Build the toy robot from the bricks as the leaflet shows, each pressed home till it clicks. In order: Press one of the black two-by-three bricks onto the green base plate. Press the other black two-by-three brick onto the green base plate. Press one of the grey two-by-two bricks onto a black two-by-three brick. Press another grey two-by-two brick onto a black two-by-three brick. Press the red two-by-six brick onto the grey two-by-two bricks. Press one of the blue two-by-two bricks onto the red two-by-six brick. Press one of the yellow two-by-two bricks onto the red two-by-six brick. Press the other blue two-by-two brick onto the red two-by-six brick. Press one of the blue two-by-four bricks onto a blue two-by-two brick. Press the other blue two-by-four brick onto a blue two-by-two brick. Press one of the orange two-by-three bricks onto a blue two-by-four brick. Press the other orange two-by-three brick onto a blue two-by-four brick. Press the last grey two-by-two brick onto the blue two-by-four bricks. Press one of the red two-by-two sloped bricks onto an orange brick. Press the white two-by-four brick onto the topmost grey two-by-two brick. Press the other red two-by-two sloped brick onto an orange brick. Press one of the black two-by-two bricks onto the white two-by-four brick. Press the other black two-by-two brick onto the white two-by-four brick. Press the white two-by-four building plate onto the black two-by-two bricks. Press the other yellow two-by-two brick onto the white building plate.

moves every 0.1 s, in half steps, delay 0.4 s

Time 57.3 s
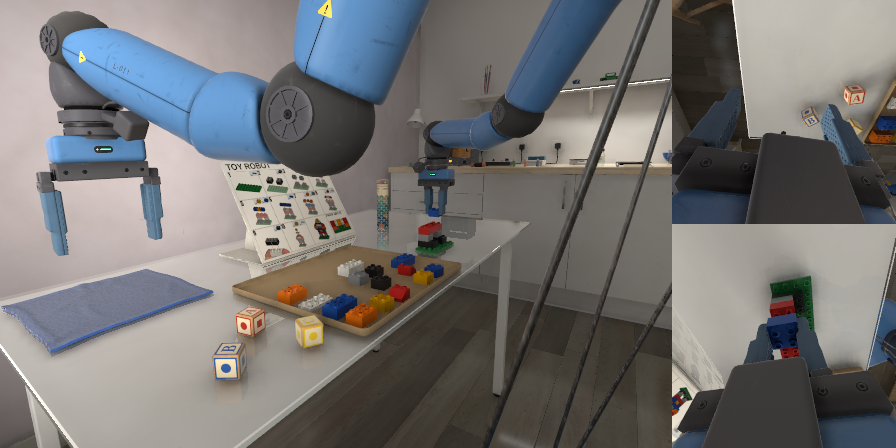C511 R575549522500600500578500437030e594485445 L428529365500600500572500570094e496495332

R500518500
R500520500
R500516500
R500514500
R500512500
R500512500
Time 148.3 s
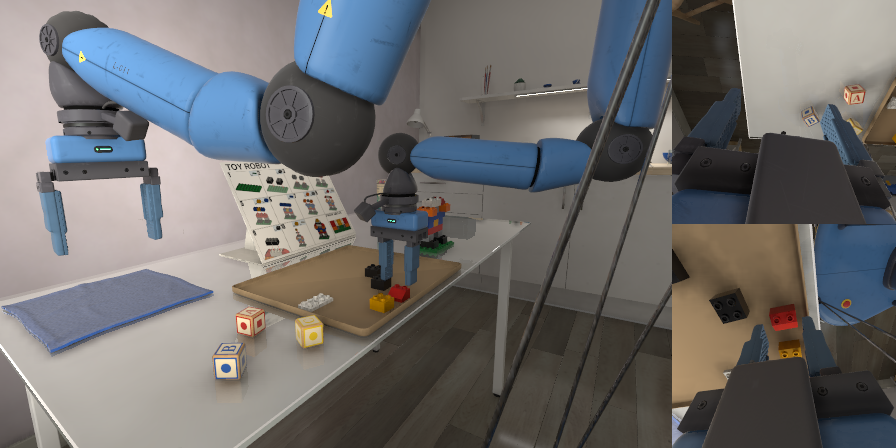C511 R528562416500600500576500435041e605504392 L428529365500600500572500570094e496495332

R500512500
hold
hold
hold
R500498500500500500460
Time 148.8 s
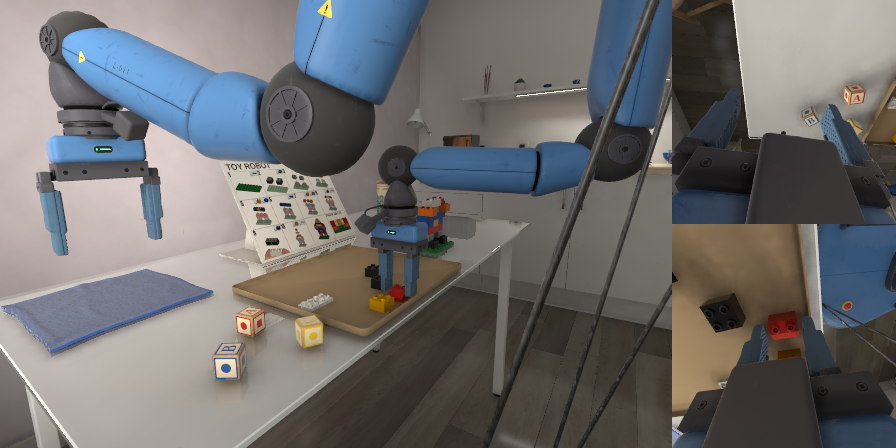C511 R528568416500600500577500436041e605504392 L428529365500600500572500570094e496495332

hold
hold
hold
hold
hold
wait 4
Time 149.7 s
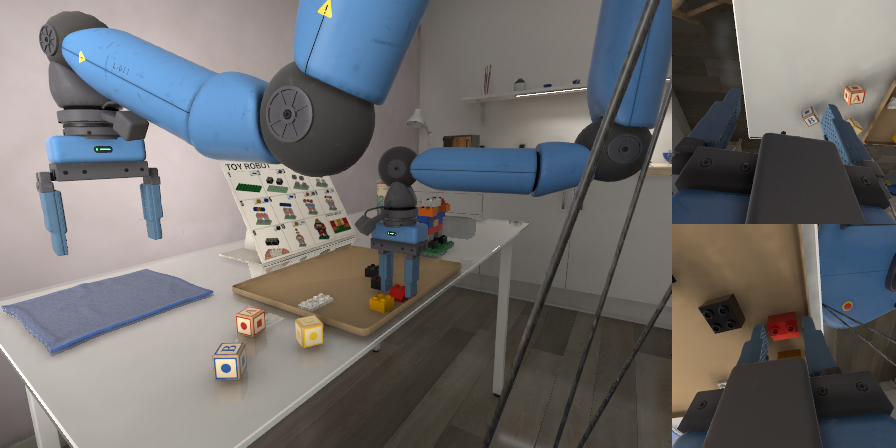C511 R528568416500600500577500436035e605504392 L428529365500600500572500570094e496495332

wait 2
R500480500
R503460504
R511444523
R517438547
R525444571
R533456586
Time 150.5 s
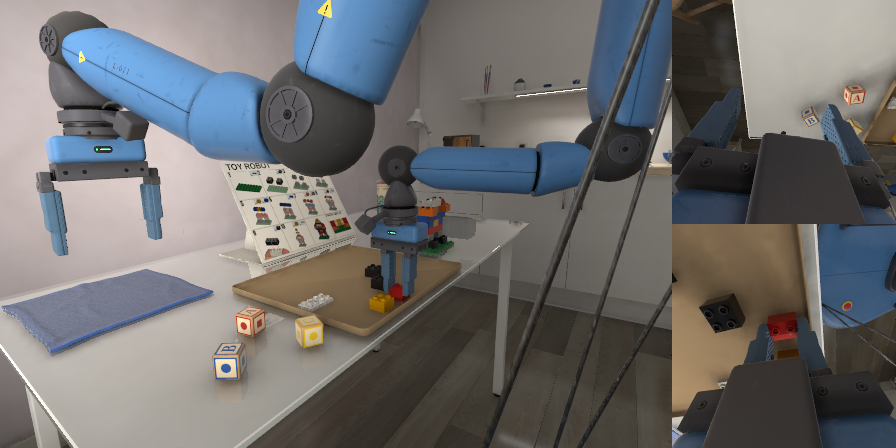C511 R528566416500600500577500436030e605504392 L428529365500600500572500570094e496495332

R535464594
R535464594
R533464595
R534464593501498498500
R535464594
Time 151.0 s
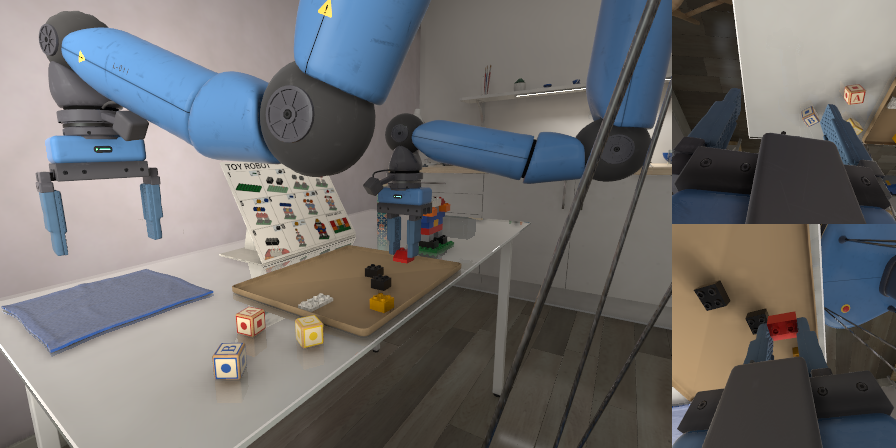C511 R535551432499600499577500436030e603503394 L428529365500600500572500570094e496495332

R534464596
R534464596
R535464594
R534462596504498502500
R533464595505498503500
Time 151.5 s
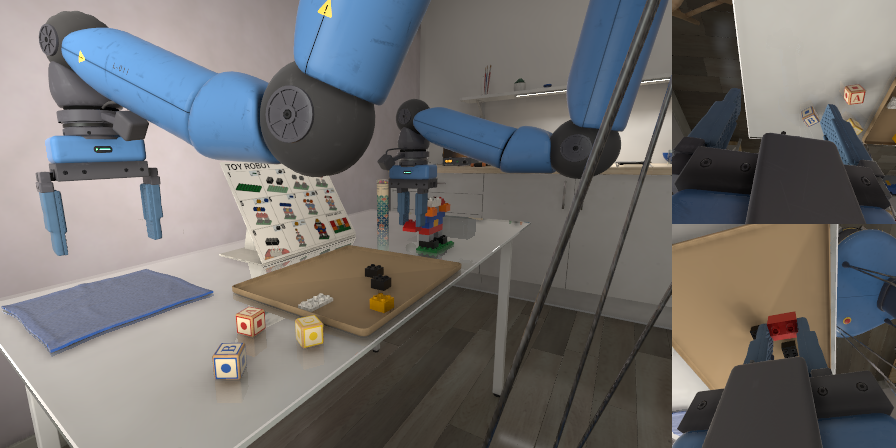C511 R543542455500600499577500436030e598503401 L428529365500600500572500570094e496495332

R535468594
R535472594
R534482591499500497500
R532494583497500496500
R523510561
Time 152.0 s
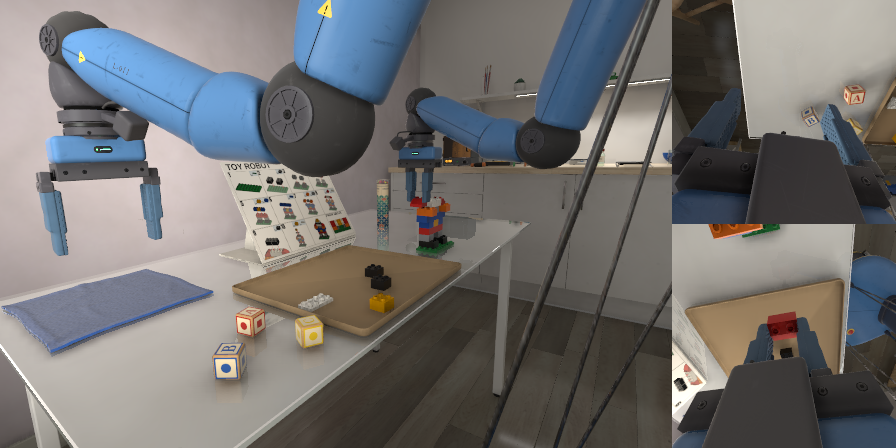C511 R554531484498600501578502437030e592498420 L428529365500600500572500570094e496495332

R513520536
R505514516
hold
hold
hold
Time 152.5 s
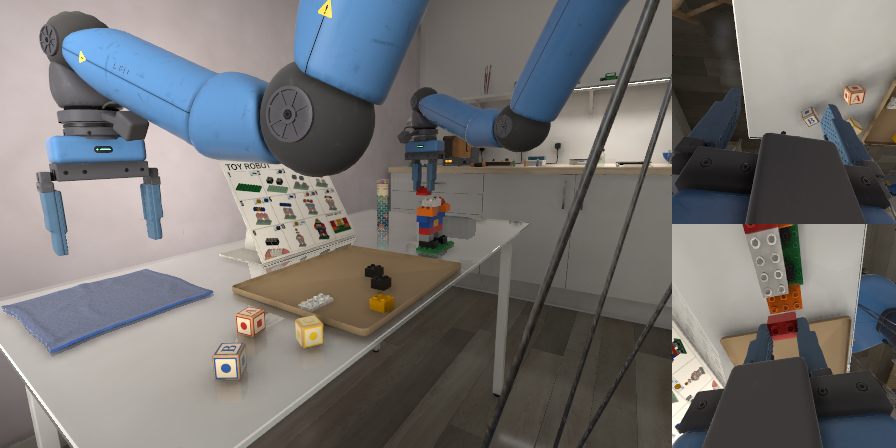C511 R562529504500600499578499437030e591491433 L428529365500600500572500570094e496495332

hold
R500514500
R502526501
R502526501500502500500
R504520502
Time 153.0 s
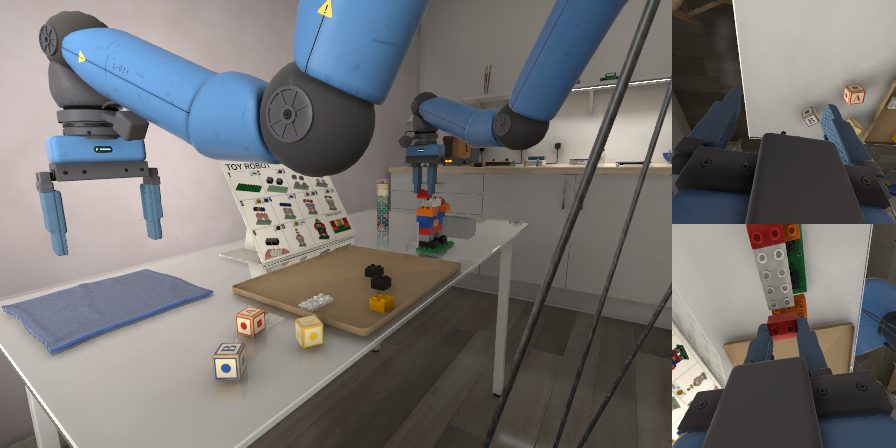C511 R562531506500600500578500437030e591491434 L428529365500600500572500570094e496495332

R502516501
R500514500
R500512500
R501516498
R501520498
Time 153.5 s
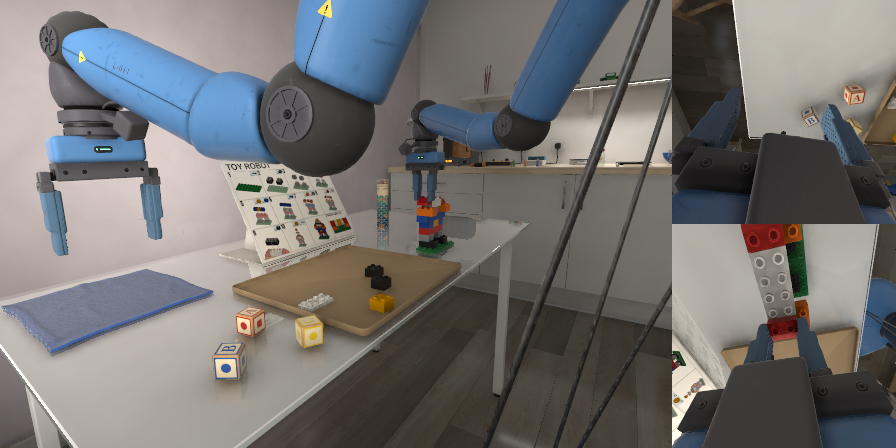C511 R563537507500600500577500437030e591491433 L428529365500600500572500570094e496495332

R501520498
R501510498
R501504498
R501502498
hold
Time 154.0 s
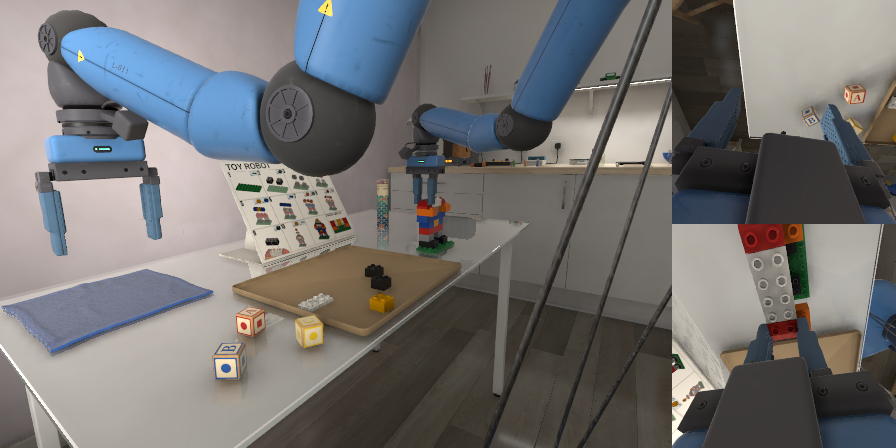C511 R563539507500600501577500436030e591491433 L428529365500600500572500570094e496495332

hold
R501502498498500499511
hold
hold
hold
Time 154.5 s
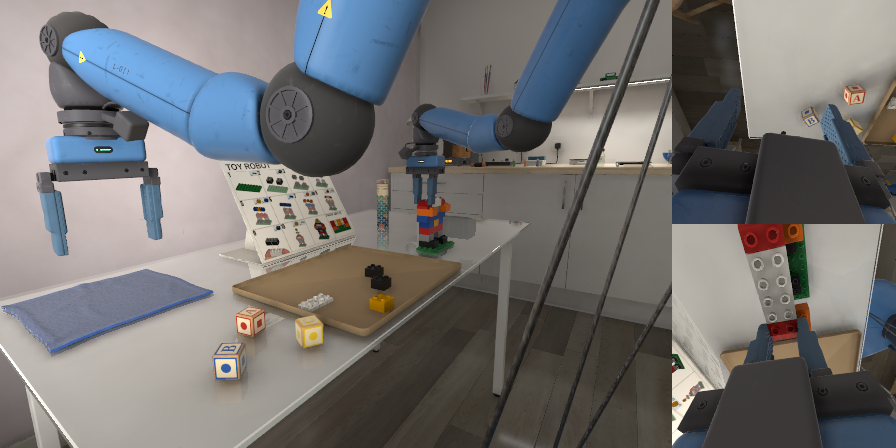C511 R563539507500600500577500436030e591492433 L428529365500600500572500570094e496495332

R500496500
R498480499
R496464494
R480460472
R462470447500498500500
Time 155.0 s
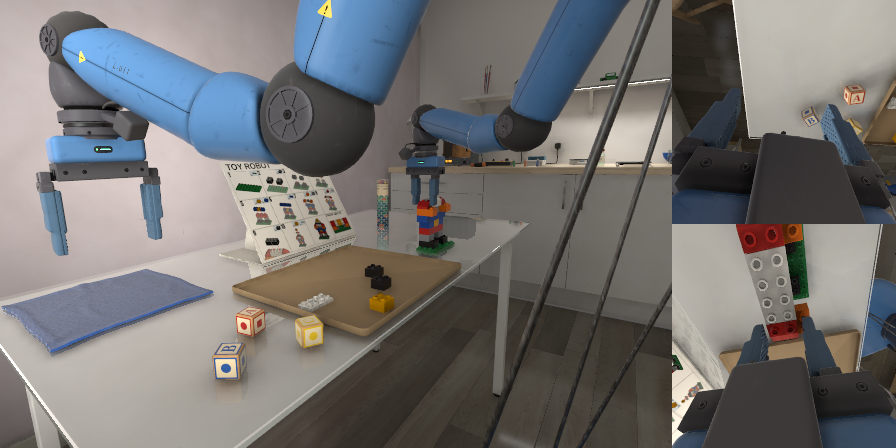C511 R563539507500600500577500436041e591492433 L428529365500600500572500570094e496495332

R448492429
R443514422500498500500
R443530422
R445538423499498502500
R446542426
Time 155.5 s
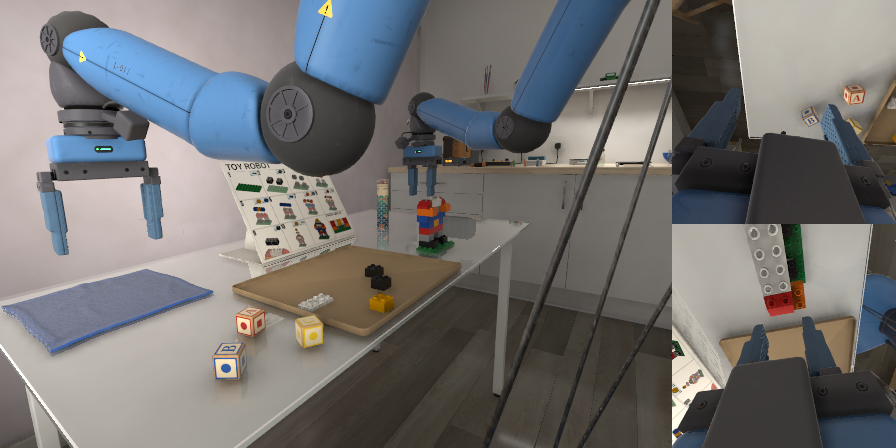C511 R558532501500600500578500437041e590493430 L428529365500600500572500570094e496495332

R446544426500498500500
R446544426500496500500
R446544426
R446544426499498502500
R446546426
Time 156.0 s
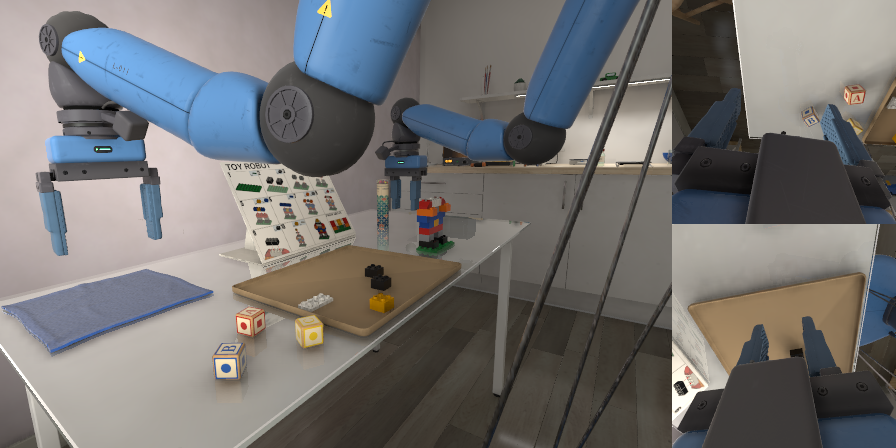C511 R543539480500600500579500438041e589498417 L428529365500600500572500570094e496495332

R451546433499498502500
R458548441
R472544461
R486536479
R493520492
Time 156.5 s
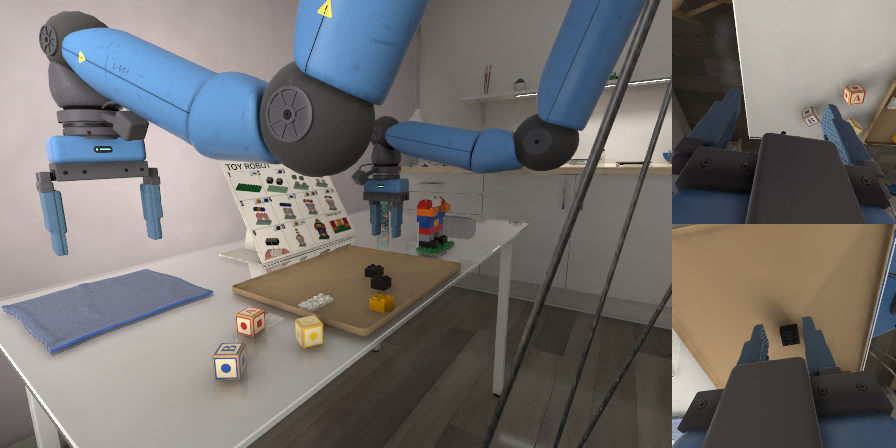C511 R527552459500600500580500440041e588500407 L428529365500600500572500570094e496495332

hold
hold
hold
hold
R500516500500498500500
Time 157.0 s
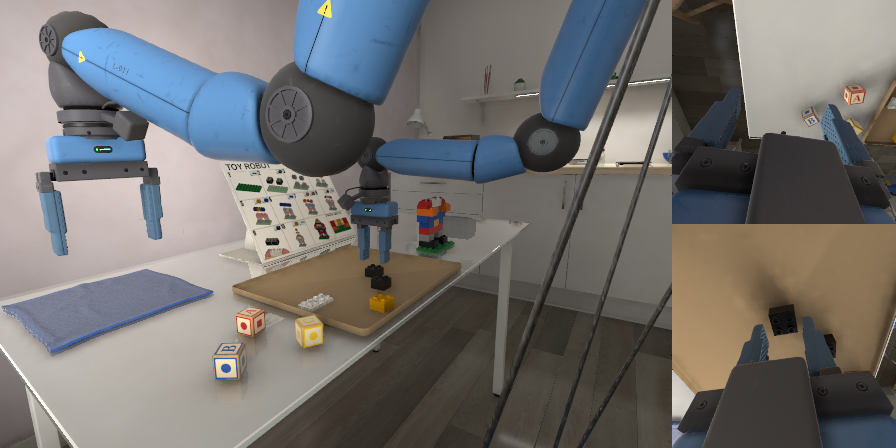C511 R521562450500600500580500440041e587500405 L428529365500600500572500570094e496495332

R500530500
R500532500
R500526500
R503514499
hold
hold
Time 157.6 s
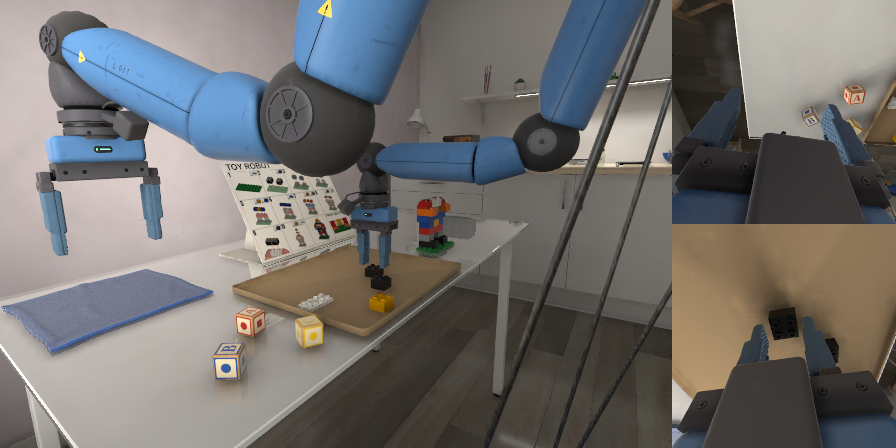C511 R520567450500600500581500441041e586500405 L428529365500600500572500570094e496495332

R500500500
R500500500500500500460
hold
hold
hold
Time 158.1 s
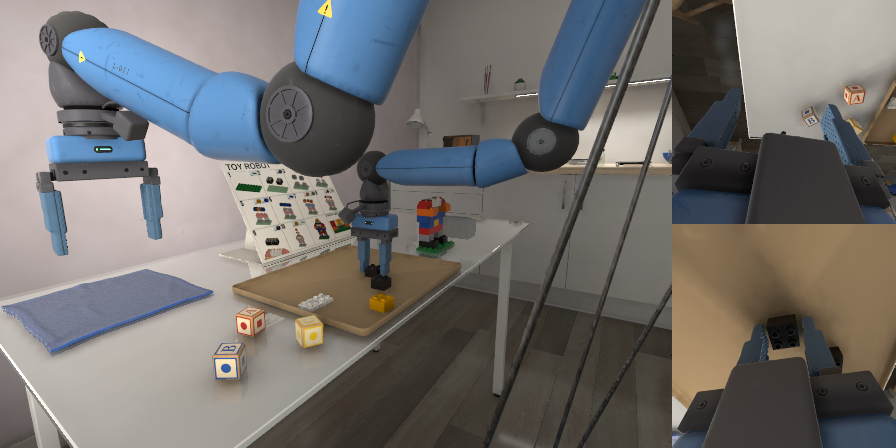C511 R521569450500600500581500441041e587500405 L428529365500600500572500570094e496495332

hold
hold
R500480500
R503456504
R515438519
R529430539
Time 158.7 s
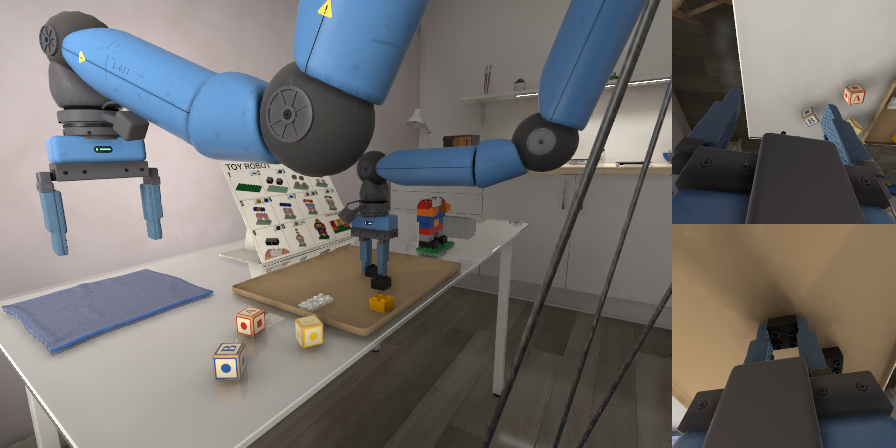C511 R521569450500600500581500441030e587500405 L428529365500600500572500570094e496495332

R543434557499502497500
R553444572
R557448578500502500500
R558450576500502500500
R558450576501502498500
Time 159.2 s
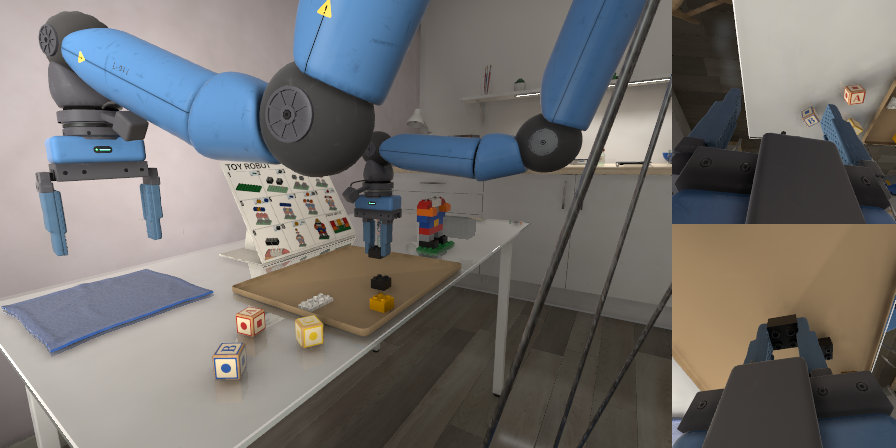C511 R525555456499600500581501441030e588500407 L428529365500600500572500570094e496495332

R557448578501502498500
R558450576
R559452579501502498500
R560456580
R560462580500502500500
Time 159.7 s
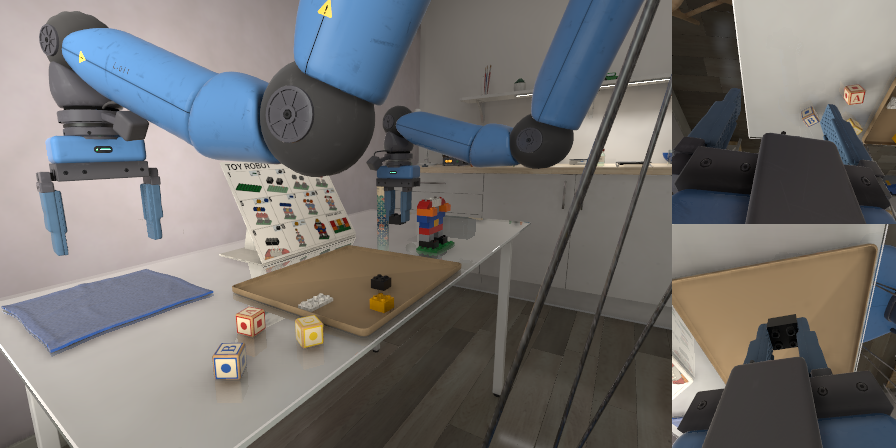C511 R539542475499600500580500440030e589499414 L428529365500600500572500570094e496495332

R561470583500504500500
R563480583
R561488583
R558494576
R543506557
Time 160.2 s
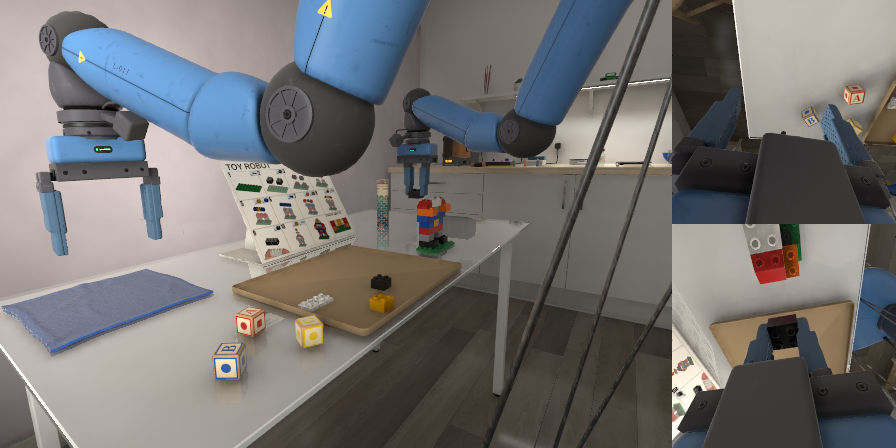C511 R557529499500600499578500438030e590492431 L428529365500600500572500570094e496495332

R527514536
R512510515
R504502504
hold
R498500499500502500500
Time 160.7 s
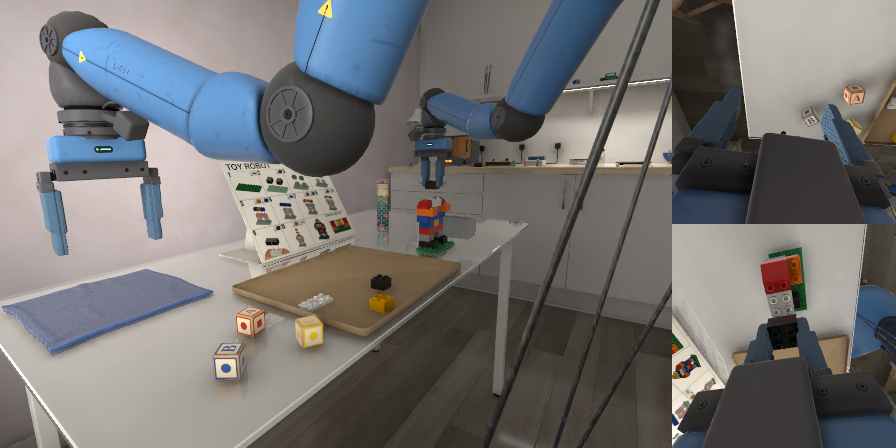C511 R572528518500600499578500437030e593486443 L428529365500600500572500570094e496495332

hold
hold
hold
R501508498
R503518499
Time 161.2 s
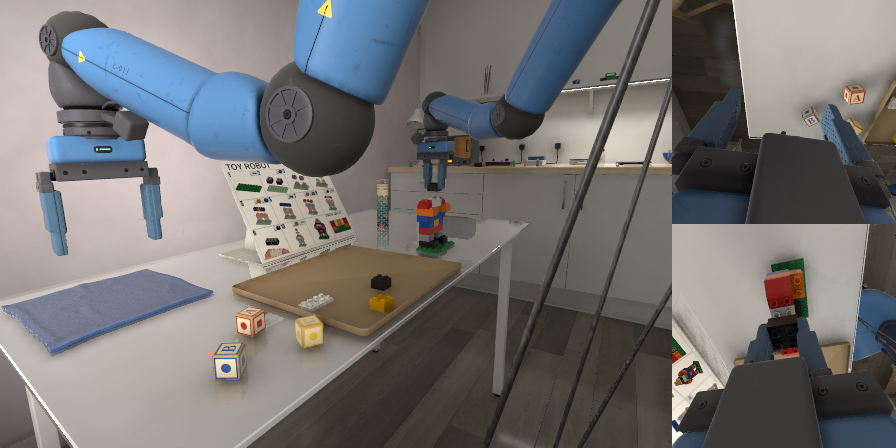C511 R573529519500600500577500437030e593485444 L428529365500600500572500570094e496495332

R502520501
R500516500
R500514500
R500514500
R500512500
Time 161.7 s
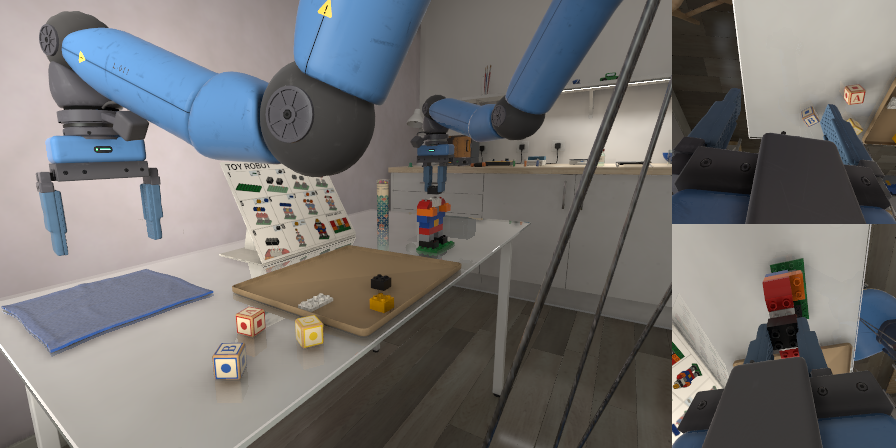C511 R573532519500600500577500436030e594486443 L428529365500600500572500570094e496495332

R501516498
R501520498
R501520498
R501510498
R501504498
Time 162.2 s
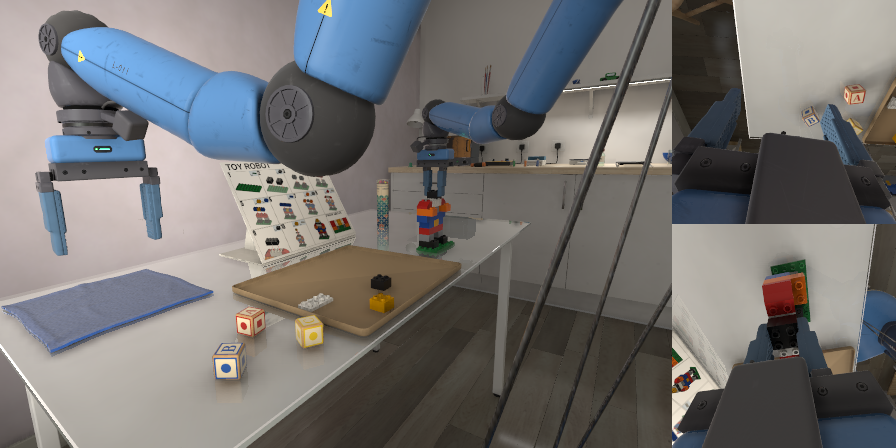C511 R573535519500600500577500437030e594486443 L428529365500600500572500570094e496495332

R501502498
hold
hold
R501502498500500500511
hold
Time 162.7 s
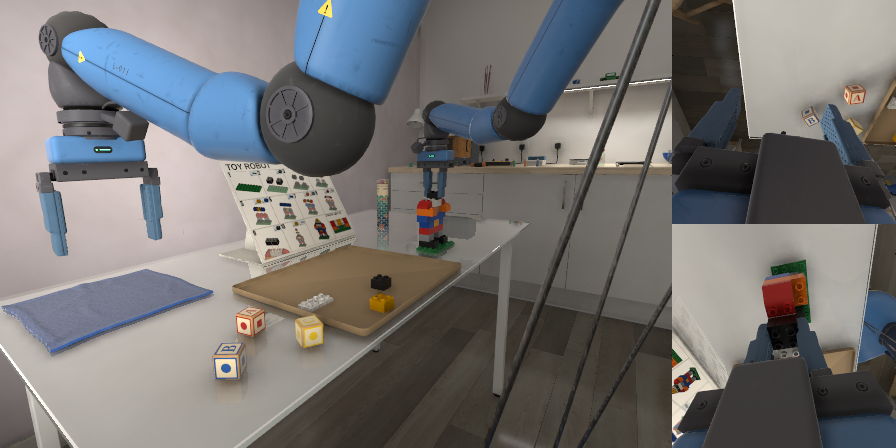C511 R573535519500600500577500437030e594486443 L428529365500600500572500570094e496495332

hold
hold
hold
hold
R500494500
R499478497
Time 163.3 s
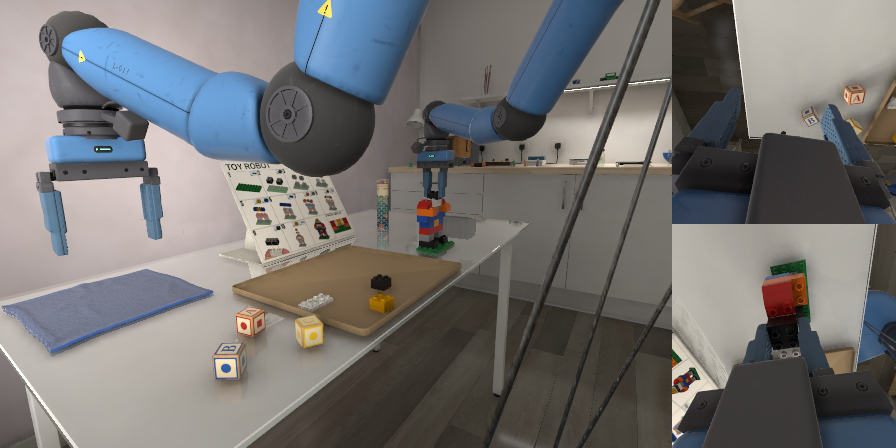C511 R573536519500600500577500437041e594486442 L428529365500600500572500570094e496495332

R496460491
R480458465
R462466434
R451480415502498501500
R446494408505498503500
R445506405505498503500
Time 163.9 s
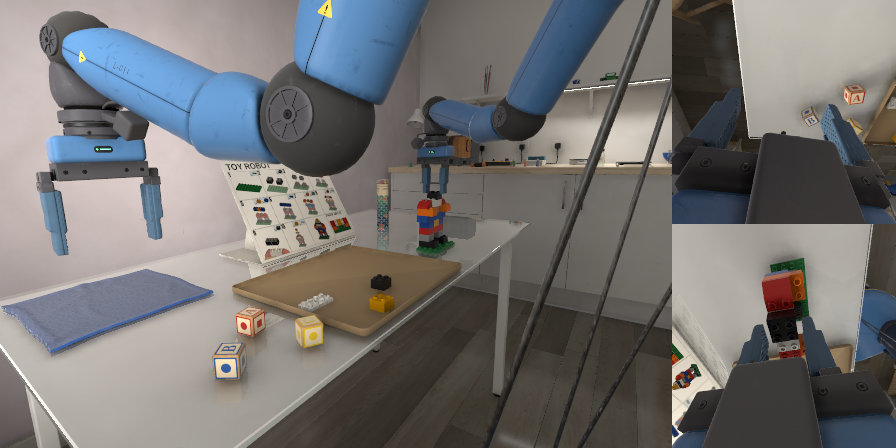C511 R572530517500600500577500436041e593487441 L428529365500600500572500570094e496495332

R446516408
R448528409497498501500
R449538409494498499500
R449542409495498497500
R449544409495498497500
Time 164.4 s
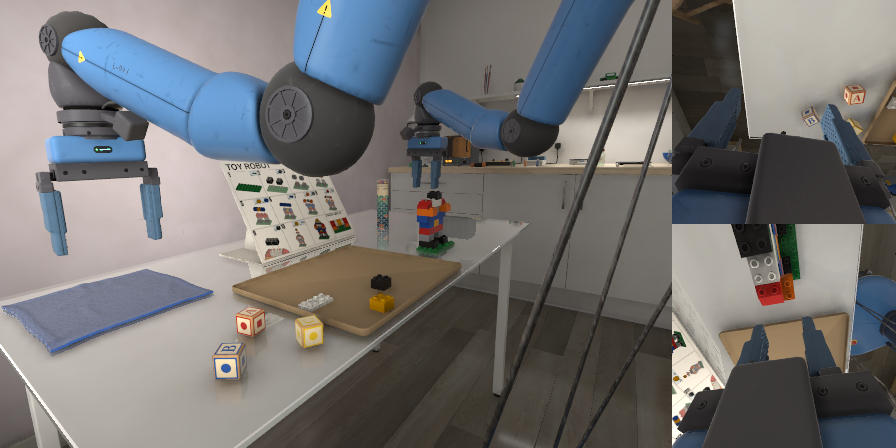C511 R558527494498600504578504438041e592497422 L428529365500600500572500570094e496495332

R450544412
R452544413497498501500
R451544415
R451544415499498502500
R450544412
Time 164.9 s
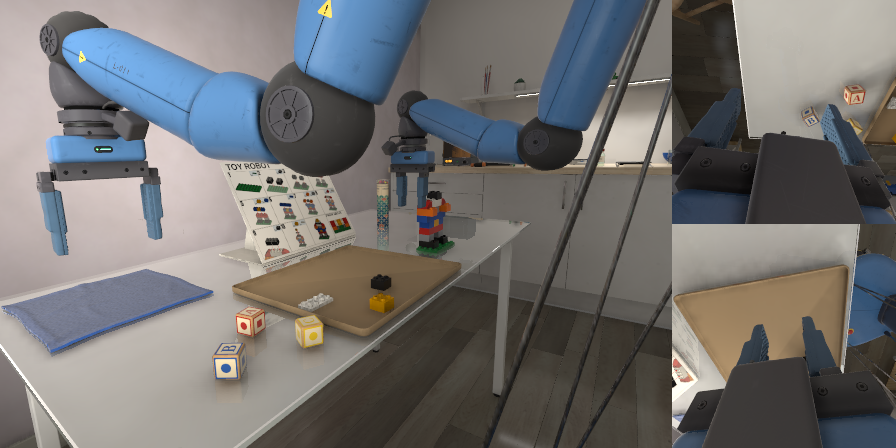C511 R545537472500600501579500439041e592500410 L428529365500600500572500570094e496495332

R450544412500498500500
R453546420
R459548430
R472546450
R485540472499498502500
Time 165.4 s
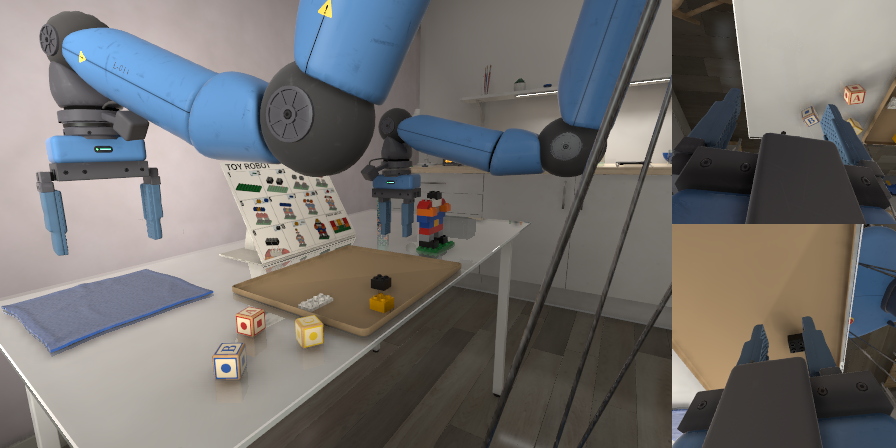C511 R530550445500600500580500440041e595502399 L428529365500600500572500570094e496495332

R494524490
hold
hold
hold
hold
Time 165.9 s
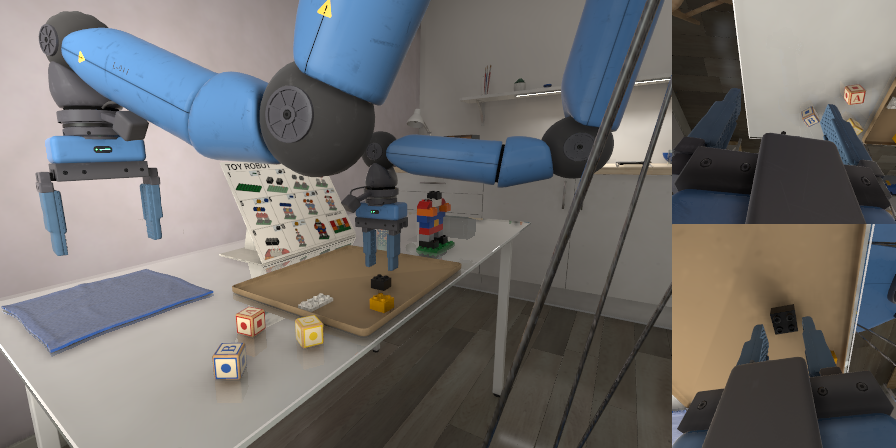C511 R522561431501600500581500441041e594502397 L428529365500600500572500570094e496495332

R500514500
R501530498500502500500
R501532498
R500526500
R500516500
hold
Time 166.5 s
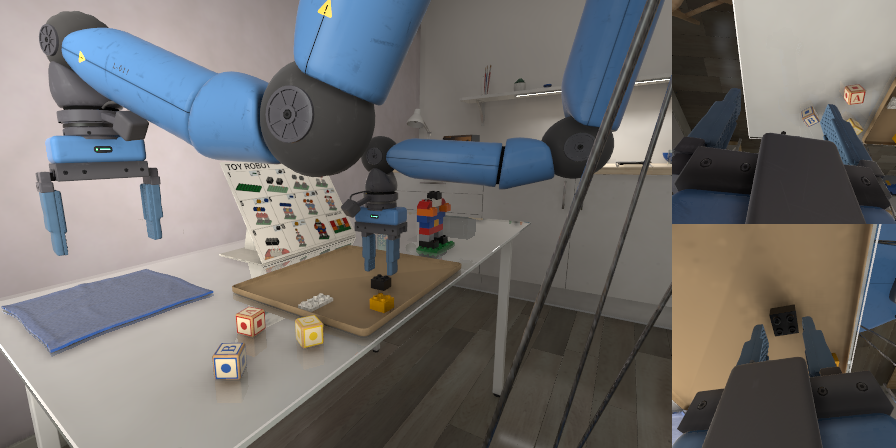C511 R522565431500600500581500441041e594502397 L428529365500600500572500570094e496495332

hold
hold
R502498501500500500460
hold
R500500500
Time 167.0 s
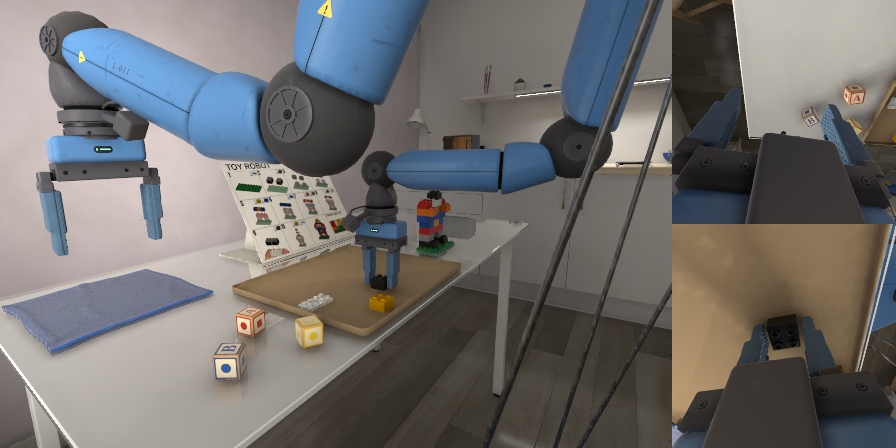C511 R522569431500600500581500441041e594502397 L428529365500600500572500570094e496495332

hold
hold
hold
hold
hold
R500480500
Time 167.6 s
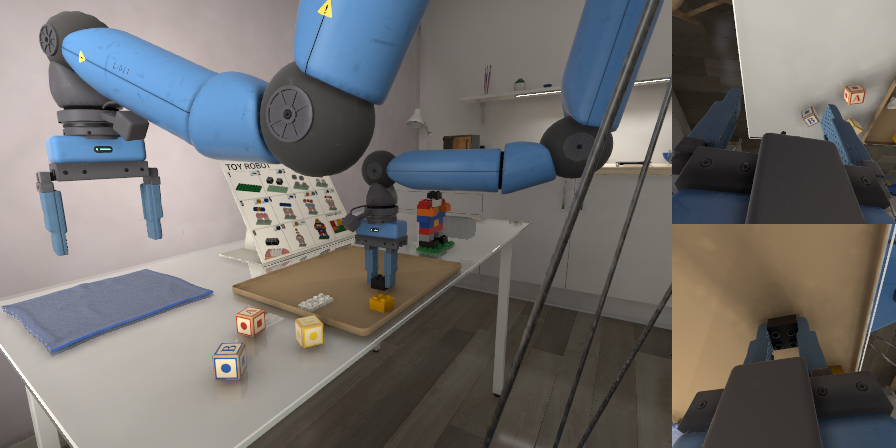C511 R522569431500600500581500441030e594502397 L428529365500600500572500570094e496495332

R501458503
R511442519
R523434539
R535438560
R543448575500502500500
R545452583
R545454583501502498500
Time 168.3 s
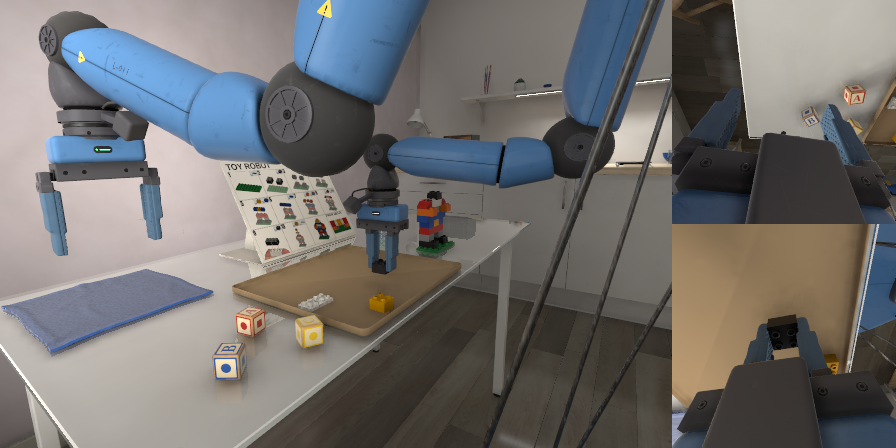C511 R524558435500600500581500441030e595503398 L428529365500600500572500570094e496495332

R545454583
R545452583501502498500
R545452583
R545454583501502498500
R545454583504504502500
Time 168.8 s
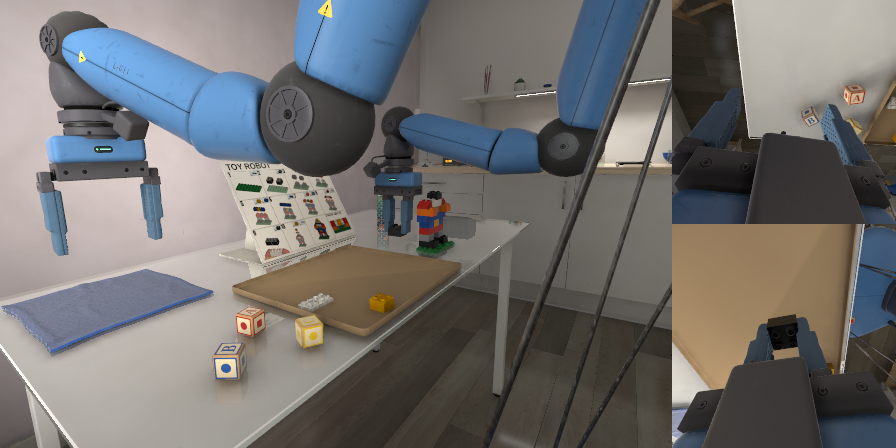C511 R537544457499600500580500440030e594502404 L428529365500600500572500570094e496495332

R545454583507504504500
R544456585510502503500
R546462586508502502500
R548472587
R550480588499502497500
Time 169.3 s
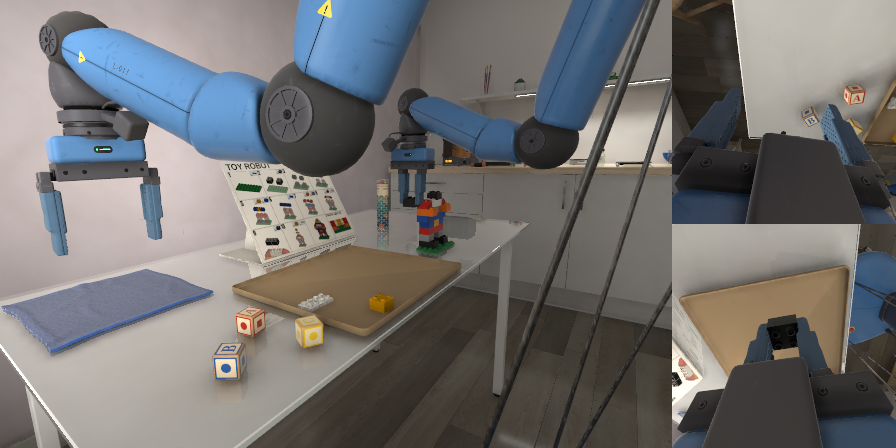C511 R549531480498600502578503438030e592499416 L428529365500600500572500570094e496495332

R549492585496502496500
R546504577493500496500
R534514557495500497500
R519518534
R509512513
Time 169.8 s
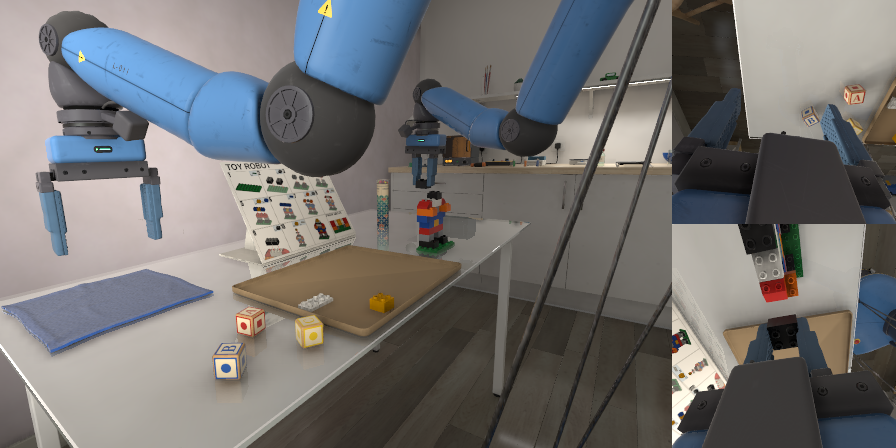C511 R563525504499600503577503436030e591492432 L428529365500600500572500570094e496495332

R504502502500500500500
hold
R498500499
hold
hold
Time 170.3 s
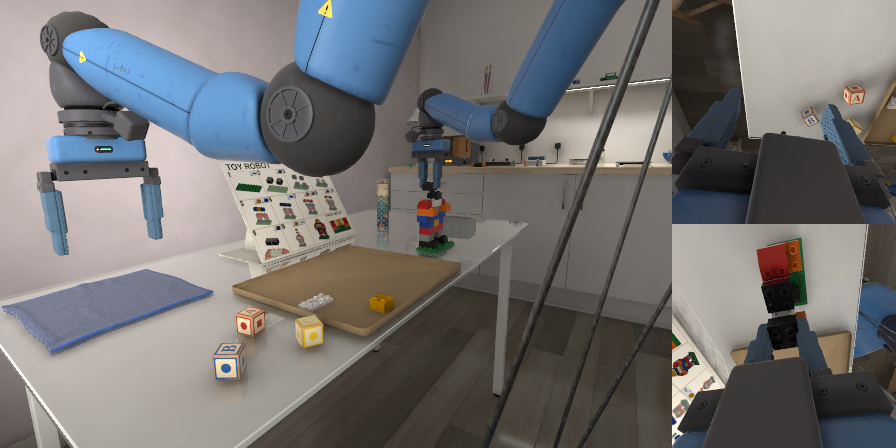C511 R568528513500600500577500436030e592488439 L428529365500600500572500570094e496495332

hold
R500512500
R502524501
R504526502
R503522504
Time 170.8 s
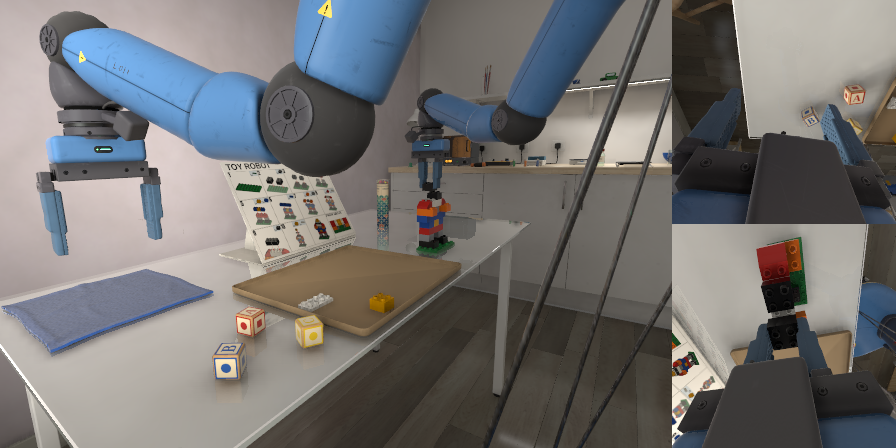C511 R568528513500600500577500436030e592488439 L428529365500600500572500570094e496495332

R502518501
R500512500
R500512500
R501516498
R501520498
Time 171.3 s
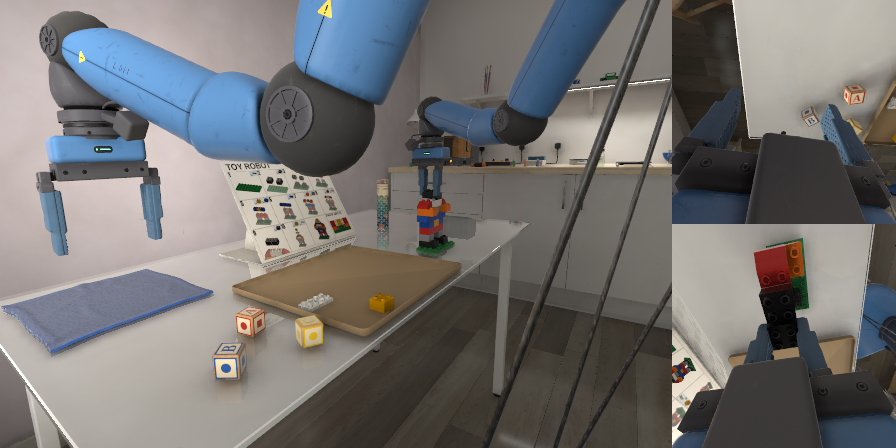C511 R568534513500600500577500436030e592489438 L428529365500600500572500570094e496495332

R501520498
R501510498
R501504498
R501502498
hold
